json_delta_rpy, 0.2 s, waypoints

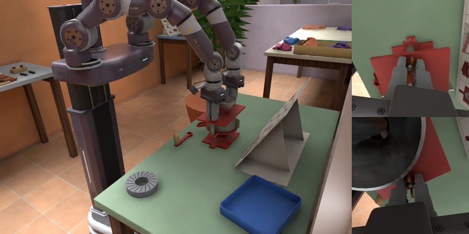R 491 19 154, 0 1 -100, 90 -44 0, 15. L 515 202 154, 0 0 -100, 89 -45 0, 15. Base. Camera 804 -874 622, -43 79 -44, 89 46 -4

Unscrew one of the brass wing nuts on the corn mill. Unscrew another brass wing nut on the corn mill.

{"right": {"position": {"x": -1.0, "y": 0.1, "z": 0.0}, "rotation": {"roll": -0.4, "pitch": -0.2, "yaw": 24.3}, "grip": 0.00}, "left": {"position": {"x": -0.2, "y": -0.7, "z": -0.1}, "rotation": {"roll": 0.0, "pitch": 0.1, "yaw": 24.5}, "grip": 0.01}, "base": {"forward": 0.1, "left": -0.1, "turn_left": 0.0}}
